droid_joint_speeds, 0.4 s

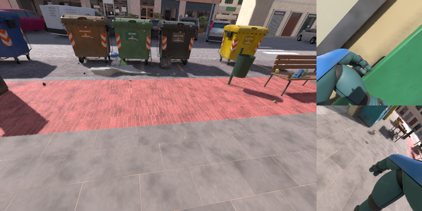R joints 29 59 -27 126 41 -85 52, 527 -223 1267, 0 0 -100, 100 0 0, 96, tips 15 -12 123, 21 106 124, 4 106 125. L joints -46 95 88 37 43 -84 19, 123 924 1545, 0 5 -100, 1 -100 -5, 76, tips 15 -1 124, 21 -92 126, 4 -93 125. Torso joints 928. Base. Camera 2285 -1346 1512, -17 -81 -56, -98 17 5

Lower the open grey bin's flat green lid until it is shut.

[0.00, 0.00, 0.00, 0.00, 0.00, 0.00, 0.00, 0.00, 0.000, 0.000, 0.000, 0.000, 0.000, 0.000, 0.000, 0.000, 0.000, 0.12, -0.06, -0.33, -0.04, 0.11, 0.28, 0.05, 0.21, 0.000, 0.000, 0.000, 0.000, 0.000, 0.000, 0.000, 0.000, 0.000, 0.000, 0.000, 0.000, 0.000]
